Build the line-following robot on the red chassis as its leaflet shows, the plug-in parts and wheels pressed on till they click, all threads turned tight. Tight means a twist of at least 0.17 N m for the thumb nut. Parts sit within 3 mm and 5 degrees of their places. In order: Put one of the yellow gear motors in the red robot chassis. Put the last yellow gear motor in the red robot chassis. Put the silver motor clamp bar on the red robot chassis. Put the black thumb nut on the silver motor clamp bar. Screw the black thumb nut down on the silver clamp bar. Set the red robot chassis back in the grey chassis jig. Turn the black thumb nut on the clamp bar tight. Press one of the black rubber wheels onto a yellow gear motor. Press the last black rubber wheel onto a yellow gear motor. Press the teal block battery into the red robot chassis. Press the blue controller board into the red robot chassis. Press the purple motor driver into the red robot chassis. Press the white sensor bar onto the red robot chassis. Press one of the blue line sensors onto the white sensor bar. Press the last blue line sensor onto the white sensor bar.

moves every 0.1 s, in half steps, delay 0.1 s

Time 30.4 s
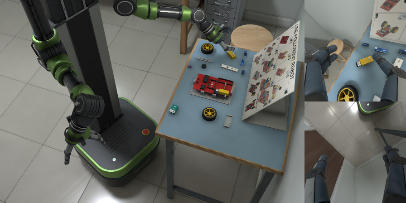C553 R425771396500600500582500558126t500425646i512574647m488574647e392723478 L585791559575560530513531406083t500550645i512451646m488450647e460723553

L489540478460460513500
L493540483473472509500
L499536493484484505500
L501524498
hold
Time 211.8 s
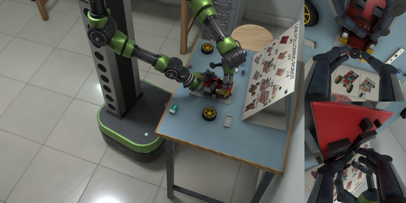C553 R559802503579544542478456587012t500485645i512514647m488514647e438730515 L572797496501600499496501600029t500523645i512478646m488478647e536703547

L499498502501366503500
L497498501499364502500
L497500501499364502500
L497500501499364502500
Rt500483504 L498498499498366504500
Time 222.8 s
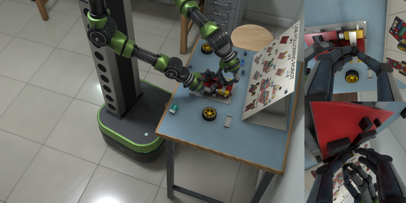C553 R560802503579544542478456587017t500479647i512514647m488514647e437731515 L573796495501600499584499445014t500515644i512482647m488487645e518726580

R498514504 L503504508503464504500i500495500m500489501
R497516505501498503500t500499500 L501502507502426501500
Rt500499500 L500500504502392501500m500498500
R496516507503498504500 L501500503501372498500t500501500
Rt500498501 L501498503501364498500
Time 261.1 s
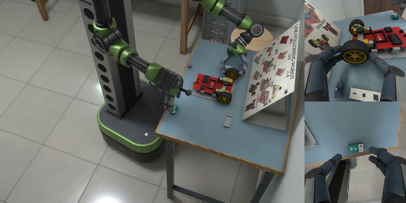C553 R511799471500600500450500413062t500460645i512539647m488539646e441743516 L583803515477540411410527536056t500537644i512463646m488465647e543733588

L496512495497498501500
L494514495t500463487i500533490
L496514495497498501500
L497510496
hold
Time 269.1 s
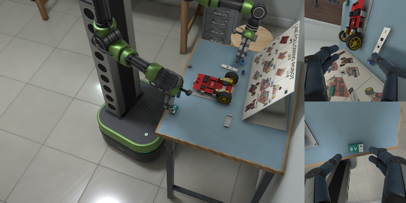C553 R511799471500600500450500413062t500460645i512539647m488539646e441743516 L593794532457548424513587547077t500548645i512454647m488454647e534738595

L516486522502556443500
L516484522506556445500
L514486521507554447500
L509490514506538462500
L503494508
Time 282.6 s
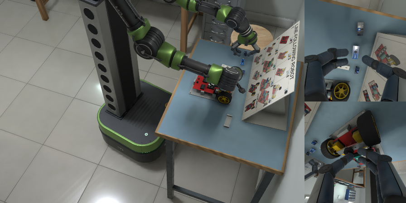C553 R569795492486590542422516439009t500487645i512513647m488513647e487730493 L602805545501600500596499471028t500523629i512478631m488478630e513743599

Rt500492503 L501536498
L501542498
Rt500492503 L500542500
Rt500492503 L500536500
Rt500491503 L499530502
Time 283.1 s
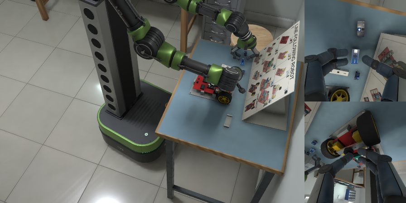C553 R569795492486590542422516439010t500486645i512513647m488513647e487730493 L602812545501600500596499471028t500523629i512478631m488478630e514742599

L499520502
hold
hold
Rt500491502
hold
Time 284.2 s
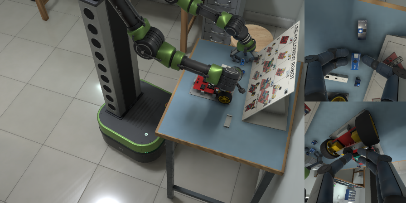C553 R569795492486590542422516439012t500485645i512513647m488513647e487730493 L602816545500600500596500471027t500522629i512478631m488478630e516742598

Lt500501501
hold
Lt500502501
hold
Lt500502502
hold
Lt500496501i500505500m500505500
L499502502
Rt500492503 Lt500495500i500505499
Lt500495500i500505500m500505500
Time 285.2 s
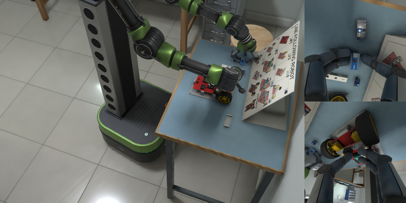C553 R569795492486590542422516439011t500485645i512513647m488513647e487730493 L602816544500600500596500471021t500520629i512482631m488482630e516742597

L496502503t500495500i500505500m500505500
Lt500495500i500505500m500505500
Lt500499499i500501499m500500499
Lt500497498i500502498m500501499
hold
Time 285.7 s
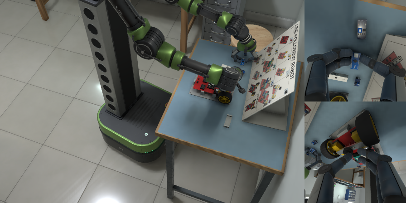C553 R569795492486590542422516439011t500485646i512513647m488513647e487730493 L602816544499600500596501471015t500517630i512485631m488485631e516742598

Lt500496498m500503499
hold
hold
L497482501
L491460495
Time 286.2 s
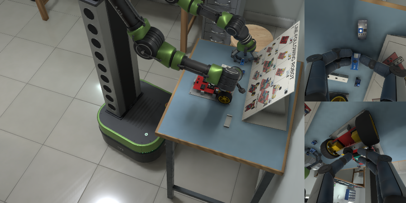C553 R569795492486590542422516439011t500485646i512513647m488513647e487730493 L602816545499600500596501471015t500517629i512485630m488485630e516742598

L468436479500502500500
L437426461500504500500
L402428441501506503500
L378436426
L364448419499506502500
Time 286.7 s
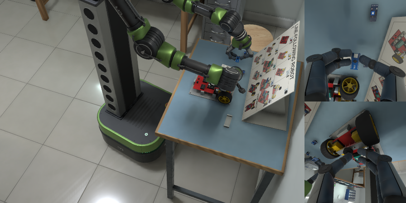C553 R569795492486590542422516439011t500485646i512513647m488513647e487730493 L591803537499600501595501469015t500516629i512485630m488485630e511743600

L360460414499506502500
L355474414499506502500
L358488413498506504500
L376512427
L402532441
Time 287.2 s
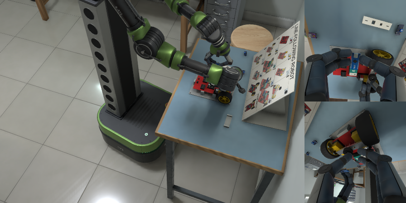C553 R569795492486590542422516439011t500485646i512513647m488513647e487730493 L562797519499600501594501465015t500516629i512485630m488485630e506743602

Rt500492502 L440544464501502503500
L469546482
L489532495
L496518500
L499506502
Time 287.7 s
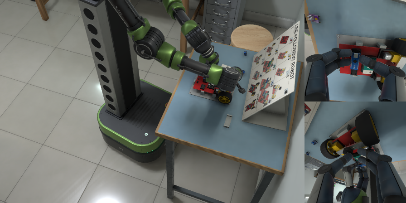C553 R569795492486590542423516439011t500485646i512513647m488513647e487730493 L552805513498600501593503464015t500516629i512485630m488485630e506743599

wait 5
L501500503
hold
hold
L502502501499500502500
L504504500498500504500
L504506500
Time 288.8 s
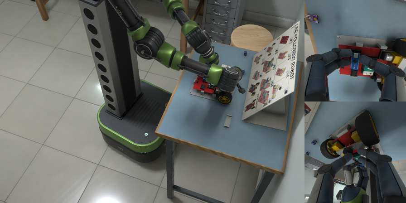C553 R569795492486590542423516439011t500485646i512513647m488513647e487730493 L552805513497600501593503464015t500516629i512485630m488485630e506743599

L503506499
L500506500
L500506500
L499506502
hold
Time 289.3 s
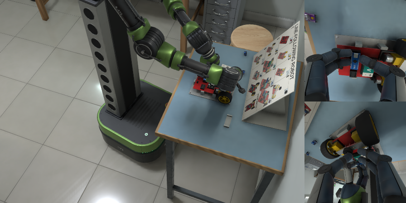C553 R569795492486590542423516439011t500485646i512513647m488513647e487730493 L552807512496600500593504464015t500516629i512485630m488485630e507743599

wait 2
L499502502
L499504502
hold
Lt500498500m500503498
hold
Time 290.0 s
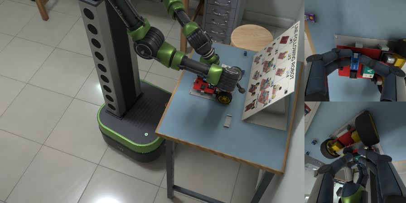C553 R569795492486590542422516439011t500485646i512513647m488513647e487730493 L552807513496600500593504464014t500516629i512485630m488485630e507743599

hold
Lt500498499i500501500m500501499
Lt500500499i500500501m500500501
Lt500501499i500498500m500498500
Rt500493502 Lt500503500i500497500m500497500
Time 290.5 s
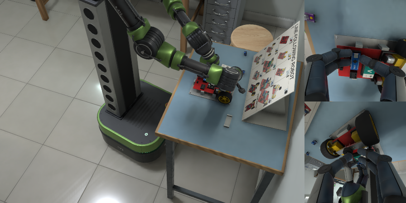C553 R569795492486590542422516439011t500485646i512513647m488513647e487730493 L552807513496600500593504464015t500517629i512485630m488485630e507743599

Lt500504500i500495500m500496500
L500500500m500496500
Lt500505501
hold
Lt500505502
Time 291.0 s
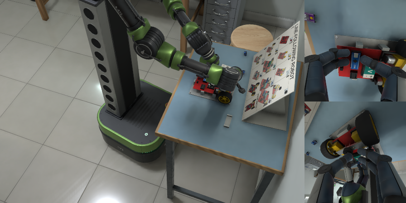C553 R569795492486590542422516439011t500485645i512513647m488513647e487730493 L552807513496600500593504464022t500519628i512480630m488480630e507743599

hold
Lt500505502
Lt500505502
hold
Lt500506502
L502500501t500506503
L502494501
L500486500
L496482500
L490480497
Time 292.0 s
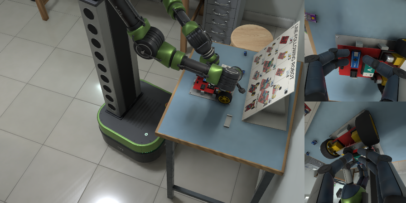C553 R569795492486590542422516439011t500485645i512513647m488513647e487730493 L552806513496600500593504464028t500525630i512480630m488480630e507743599

L486484497
L481490497t500499500
L481500497t500497499
L483506498t500496498i500499500
L488512501
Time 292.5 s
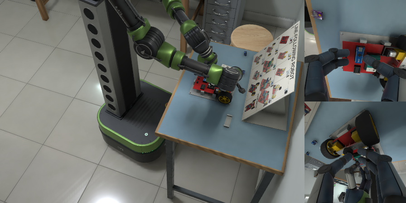C553 R569795492486590542423516439011t500485645i512513647m488513647e487730493 L549804512496600500593504464028t500525630i512480630m488480630e506743600

L493512501t500498499
L497512501
L499510502
L499514502
L497516501t500500502
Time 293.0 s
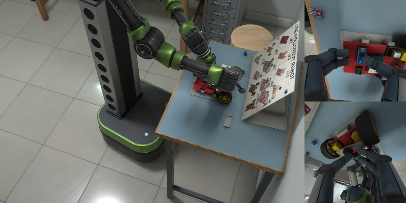C553 R569795492486590542423516439011t500485645i512513647m488513647e487730493 L548806511496600500593503464025t500522628i512479630m488480630e506743600

L496518503
L496520503
hold
Lt500502504
L494510504t500503505
L493502505t500504505
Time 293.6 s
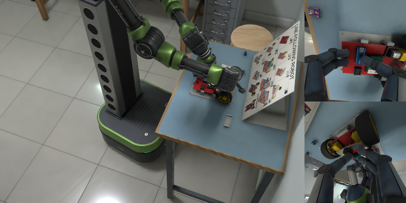C553 R569795492486590542422516439011t500485645i512513647m488513647e487730493 L549806511497600499593502464023t500520627i512479630m488480630e506743599

L493494505t500504505
L495488504t500504504
L496490503
Rt500493503 L499492502
Lt500499499i500500501
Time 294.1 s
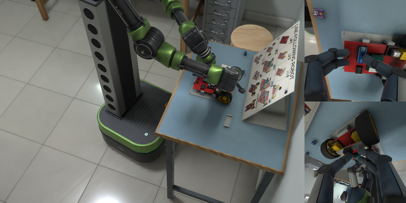C553 R569795492486590542423517439011t500485645i512513647m488513647e487730493 L548805512496600500593503464027t500524632i512479630m488480630e506743600

Lt500498497
hold
hold
L501478503500498500500
R500502504t500493502 L505456507500496500500
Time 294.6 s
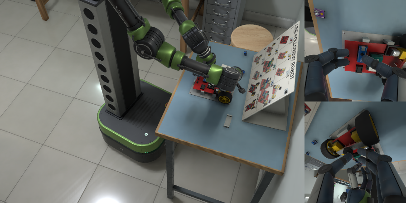C553 R569795492486590542423517439011t500485646i512513647m488513647e487730493 L548804512496600500593504464026t500522630i512479631m488480630e506743600

R500484504 L525438531500490500500
R495464509498496499500 L546434560501482498500
R479442532492482494500t500499500 L568440591501474498500
R462432557488468489500t500505498 L574450606501470498500
R463448555488470492500t500506498 L556468583501476498500m500499501
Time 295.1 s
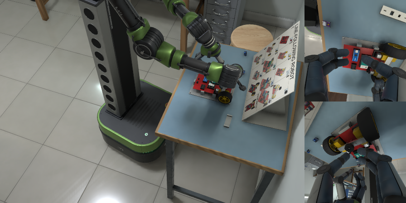C553 R569791493486590540425516436017t500479648i512513647m488514647e485731495 L554793519496600500596504472026t500522629i512479631m488480630e505743604

hold
R490490511 L510494516
R497498501500498500500
hold
hold
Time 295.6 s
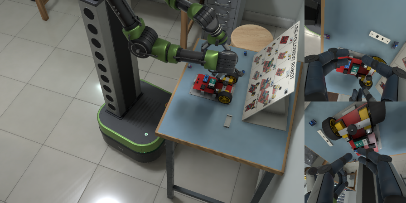C553 R564784499484593534434515426012t500485646i512513647m488514647e480734499 L562789530497600500598503482026t500522629i512479631m488479631e503743608

hold
hold
hold
R499500502 L497500501
hold
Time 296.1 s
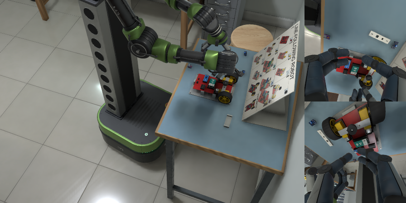C553 R564784500484593534434516426012t500485646i512513647m488514647e480734499 L561789530497600500598503482026t500522629i512479631m488479631e503743608

hold
R498498504
hold
hold
hold
Lt500502503i500498502m500498502
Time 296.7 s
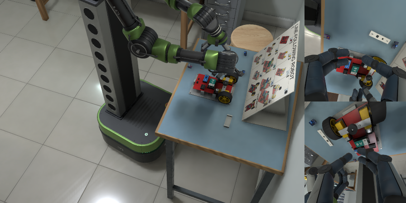C553 R564784500484593534434516426012t500485646i512513647m488514647e480734499 L561789530497600500598503482026t500522629i512479631m488479631e503743608

Lt500514511i500487510m500487510
Lt500533517i500468516m500468516
Lt500544513i500459514m500459514
Lt500537505i500465506m500465506
Li500480500
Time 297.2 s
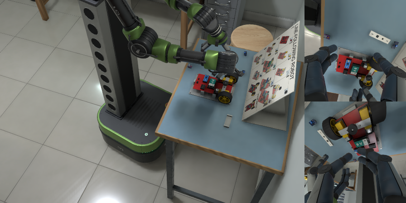C553 R564784500484593534434516426012t500485646i512513647m488514647e480734499 L561789530497600500598503482100t500560647i512443648m488443648e503743608

Lt500509498i500488498m500488498
hold
hold
R468496544491476491500t500498500i500503500m500503500 L530490542500488500500t500492500i500509500m500509500
R438494590481454484500 L561480583501476498500t500488500i500512500m500512500
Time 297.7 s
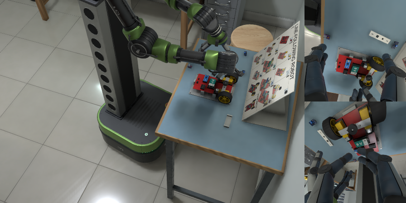C553 R564784500484593533434516426012t500485646i512513647m488514647e480734499 L562789530497600500598503482126t500574645i512427647m488427647e503743608

R415498625474436480500 L584474617501466498500t500488500i500511500m500511500
R408506635473430479500 L592472628501462498500t500489499i500510499m500510499
R405522636473428477500 L594476632502462496500t500489500i500511500m500511500
R408536630473430477500 L597478631502462496500t500488500i500511500m500511500
R418550611476438481500 L598480629504462497500t500487500i500512500m500512500
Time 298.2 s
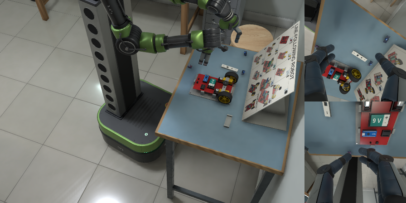C553 R546786525490599509476507403016t500483646i512516647m488516647e465741511 L579784554498600499600502506092t500555645i512446647m488446647e500743610

R435558586481448484500 L597482626504464497500t500488500i500511500m500511500
R459560553489466490500 L586484616504468497500t500488500i500511500m500511500
R477554527496482495500 L572488600502472496500t500488500i500512500m500512500
R491536509499492497500 L555490576502478496500t500488500i500512500m500512500
L538492553502484496500t500488500i500512500m500512500
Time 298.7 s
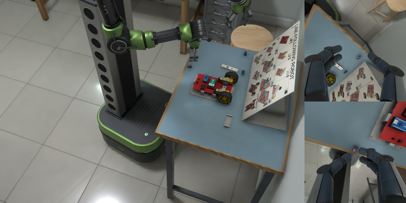C553 R536798538498600496505497400016t500483646i512516647m488516647e453743515 L597781578499600499596502530056t500536646i512463647m488463647e502743606

L521494529t500488500i500512500m500512500
R497500501500500500500 L509496514503496499500t500488500i500513500m500513500
Lt500488500i500513500m500513500
Lt500498499i500502499m500502499
Lt500494498i500505498m500505498
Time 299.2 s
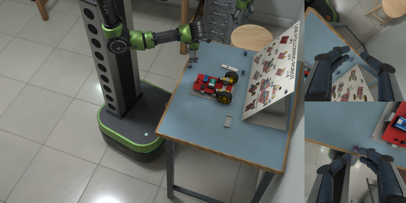C553 R536799538498600496506497400016t500483646i512516647m488516647e452743515 L601781583499600500594501535021t500519646i512481647m488481647e505743605

Lt500499500i500501500m500501500
Lt500496500i500504500m500504500
Lt500496499i500504499m500504499
R496500498 L498498499t500499500i500502500m500502500
Lt500499500
Lt500497500i500502500m500502500
R498498499 Lt500501500i500499500m500499500
